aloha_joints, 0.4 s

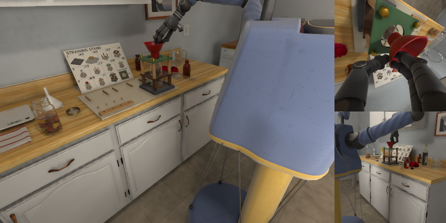R joints 141 62 -114 130 -55 13 80, 668 -204 1221, 46 44 -77, -8 88 46, 0, tips 0 -12 176, 15 9 178, -15 12 178. Torso joints 624. Base. Camera -36 776 1426, 48 -71 -52, -84 -54 -2
[2.470, 1.080, -1.997, 2.269, -0.955, 0.232, 1.392, 0.00, 0.000, -0.012, 0.176, 0.015, 0.009, 0.178, -0.015, 0.012, 0.178, 0.624, 0.000, 0.000, 0.000]

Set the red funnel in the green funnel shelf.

[2.452, 1.092, -1.998, 2.277, -0.944, 0.220, 1.389, 0.00, 0.000, 0.001, 0.171, 0.015, -0.001, 0.174, -0.015, 0.002, 0.174, 0.624, 0.000, 0.000, 0.000]
